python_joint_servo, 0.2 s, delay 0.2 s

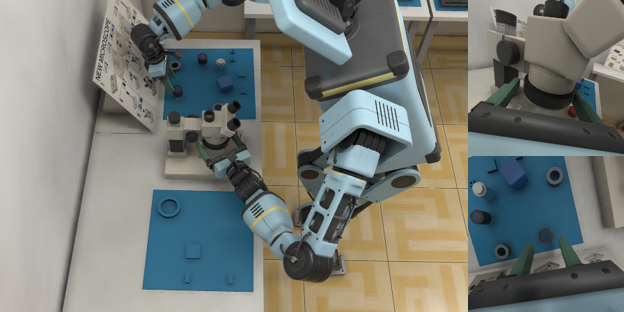R joints 111 19 -105 54 -74 88 -147, 581 -189 84, -31 0 -95, 1 100 0, 49. L joints 56 52 -75 117 -104 -12 -34, 428 58 106, 51 -86 -6, -86 -51 -3, 99. Torso joints 411. Base. Camera 370 1084 1585, 0 -55 -84, -100 -1 1
right.servo_j([1.934, 0.332, -1.827, 0.938, -1.293, 1.545, -2.559])
right.gripper.move(0.049)
left.servo_j([0.980, 0.907, -1.303, 2.043, -1.817, -0.203, -0.594])
left.gripper.move(0.099)
torso.move(0.411)
base.move(0.000, 0.000, 0.000)

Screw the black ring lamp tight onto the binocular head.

right.servo_j([1.933, 0.331, -1.827, 0.937, -1.293, 1.544, -2.559])
left.servo_j([1.406, 0.917, -1.747, 1.945, -2.263, -0.381, -0.004])
